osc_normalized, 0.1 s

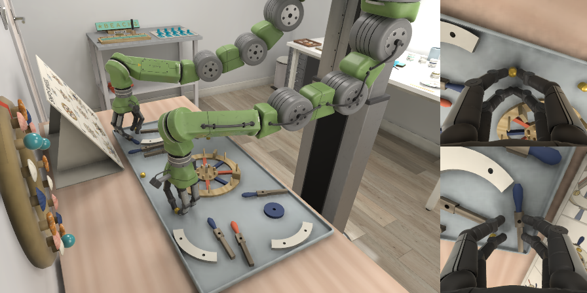R 650 -343 31, 0 0 -100, 97 25 0, 27, tips 18 -21 147, 18 21 146, -18 21 147, -18 -21 146. L 636 116 22, 0 0 -100, 25 -97 0, 10, tips 18 11 147, 18 -16 147, -18 -5 146, -18 5 146. Base. Camera 881 723 630, -43 -72 -54, -87 50 3

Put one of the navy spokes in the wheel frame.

[0.022, 0.005, 0.002, 0.000, 0.000, 0.000, 0.57, 0.000, 0.000, 0.000, 0.000, 0.000, 0.000, 0.000, 0.000, 0.000, 0.000, 0.000, 0.000, 0.000, 0.000, 0.000, 0.000, 0.000, 0.000, 1.00, 0.000, 0.000, 0.000, 0.000, 0.000, 0.000, 0.000, 0.000, 0.000, 0.000, 0.000, 0.000, 0.000, 0.000, 0.000]
